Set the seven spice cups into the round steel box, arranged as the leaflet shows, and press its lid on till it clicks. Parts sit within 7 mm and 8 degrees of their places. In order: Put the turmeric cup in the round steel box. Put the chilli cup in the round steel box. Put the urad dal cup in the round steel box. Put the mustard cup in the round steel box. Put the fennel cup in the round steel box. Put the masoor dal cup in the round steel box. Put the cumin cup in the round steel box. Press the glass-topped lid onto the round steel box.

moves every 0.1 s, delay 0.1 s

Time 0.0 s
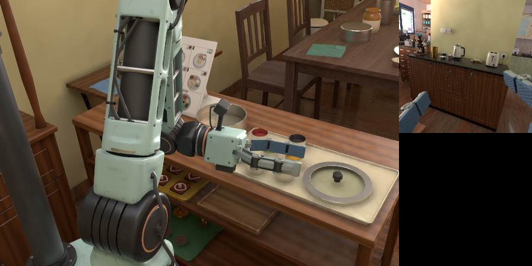C531 R539618408594507467471463412138e477530404

hold
B501501500
B502504500
B504509500
B506514500
B508518500
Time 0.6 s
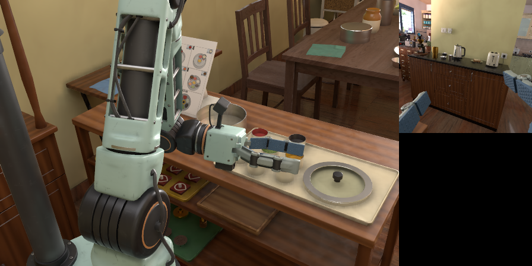C531 R539617411594507467471463411138e477529406

B509522500
B511525500
B512528500
B513531500
B514533499
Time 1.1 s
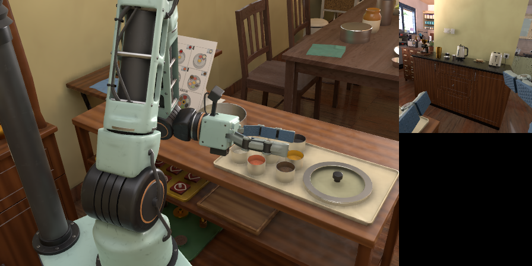C531 R536618425594507467471463411138e475529419

B516535499
B516536500
B516537500
B516538500
B517538500
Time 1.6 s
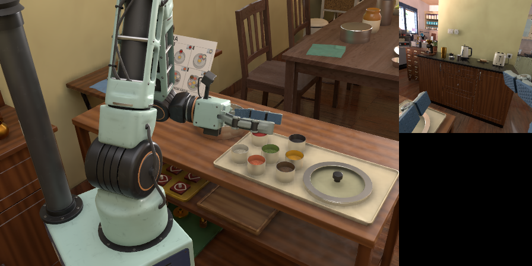C531 R533617446594507467471463412138e472530440

B516536500
B515534499
B514533499
B514531500
B512528500
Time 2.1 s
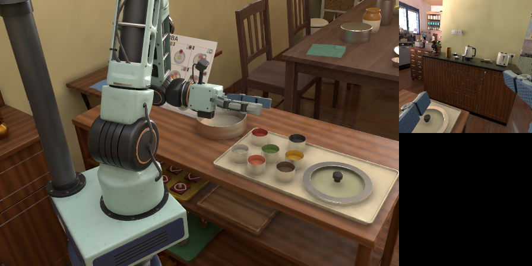C531 R529618469594507466471463412138e468530465

B511525500
B509521500
B508517500
B505513500
B504509500
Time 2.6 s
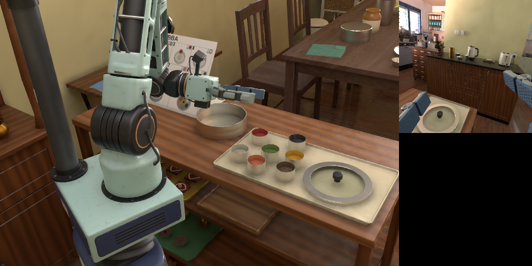C531 R528618480594507466471463412138e466530476

hold
hold
hold
hold
hold
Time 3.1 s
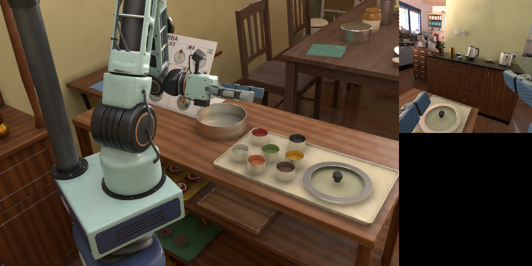C531 R528618481594507466471463412138e466530477

hold
R506507506501499502460
R512515513501498506460
R517521518502497510460
R518525521504496514460
R518527521505496516460
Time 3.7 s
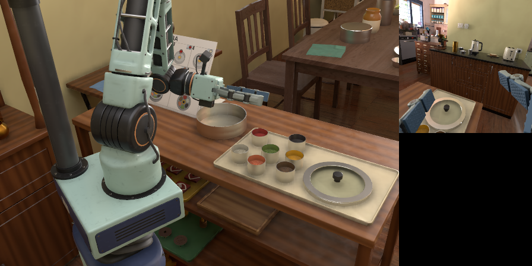C531 R533625487594518470478463410112e469530477

R518526521505495516460
R518525520505494516460
R517524519505494517460
R515523519505495517460
R515522519505495517473
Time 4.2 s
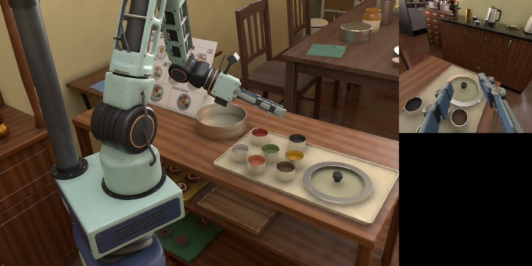C531 R543639497586547480496468405040e473528471

R514521518505495517500
R514521516505494517500
R512519515504494516500
R512518514504495516500
R511517513505495516500
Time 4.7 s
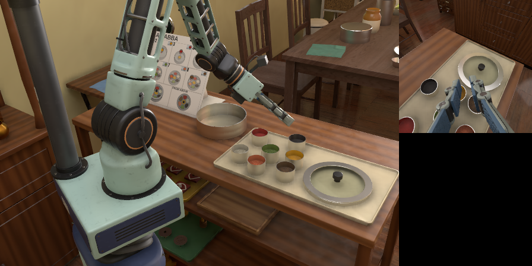C531 R551649506571570491511477403020e478528467

R510515512505495517500
R509513510505495517500
R509513510505495516500
R510513509505495515500
R508512507504496513500
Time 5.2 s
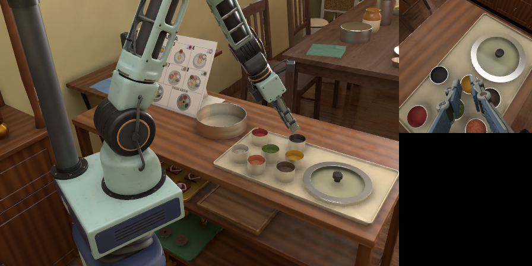C531 R557658512544590505525493403020e491532460

R506512505503497509500
R504513504502498504500
R502508503501499501500
R500503501
hold
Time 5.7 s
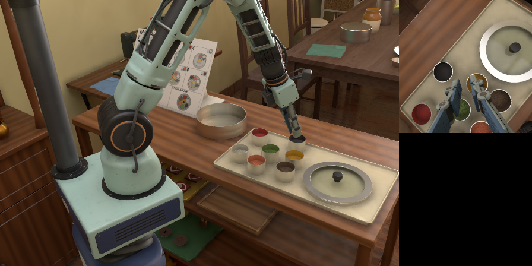C531 R559664515533594510529500404020e499536458

R499500499
R499501499
R498507499
R496515499
R495524500
